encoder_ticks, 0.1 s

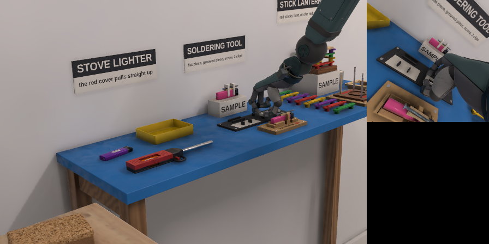R joints -20 26 123 -10 12, 547 205 8, 3 14 -99, 98 19 6, 3, tips 18 33 106, 19 59 108, 7 44 67. Torso joints 569. Base. Camera -535 919 391, 88 -39 -29, -41 -91 -4
1816,2346,3446,1935,2180,3,18,33,106,19,59,108,7,44,67,569,0,0,2048

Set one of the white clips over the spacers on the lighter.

1815,2338,3445,1944,2180,0,18,34,105,19,56,107,7,44,67,568,0,0,2048
